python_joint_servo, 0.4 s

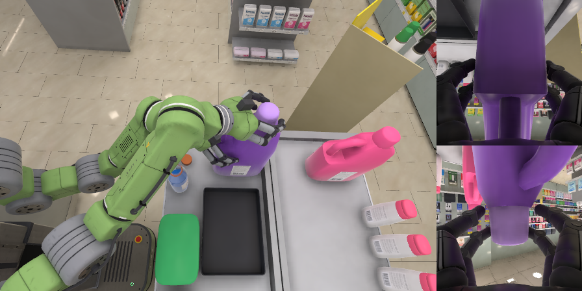R joints -45 89 -6 44 141 80 82, 702 341 335, 77 42 -49, -47 88 0, 70, tips 19 -41 146, 18 44 146, -18 28 146, -18 -34 146. L joints 21 -6 80 67 160 110 42, 631 339 167, 78 2 -62, -2 100 0, 91, tips 18 55 147, 18 -53 146, -18 -53 146, -18 54 146. Torso joints 826. Camera 548 33 799, 7 43 -90, 100 0 7
right.servo_j([-0.792, 1.558, -0.106, 0.763, 2.464, 1.401, 1.431])
right.gripper.move(0.070)
right.move_thumb(0.019, -0.041, 0.146)
right.move_index(0.018, 0.044, 0.146)
right.move_middle(-0.018, 0.028, 0.146)
right.move_ring(-0.018, -0.034, 0.146)
left.servo_j([0.367, -0.113, 1.401, 1.166, 2.791, 1.919, 0.731])
left.gripper.move(0.091)
left.move_thumb(0.018, 0.055, 0.147)
left.move_index(0.018, -0.053, 0.146)
left.move_middle(-0.018, -0.053, 0.146)
left.move_ring(-0.018, 0.054, 0.146)
torso.move(0.826)

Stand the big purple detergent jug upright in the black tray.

right.servo_j([-0.790, 1.559, -0.092, 0.776, 2.471, 1.426, 1.404])
right.gripper.move(0.055)
right.move_thumb(0.019, -0.005, 0.135)
right.move_index(0.018, -0.009, 0.127)
right.move_middle(-0.018, -0.019, 0.120)
right.move_ring(-0.018, 0.014, 0.123)
left.servo_j([0.368, -0.109, 1.417, 1.165, 2.782, 1.942, 0.724])
left.gripper.move(0.076)
left.move_thumb(0.018, 0.015, 0.141)
left.move_index(0.018, 0.004, 0.132)
left.move_middle(-0.018, 0.005, 0.131)
left.move_ring(-0.018, -0.004, 0.132)
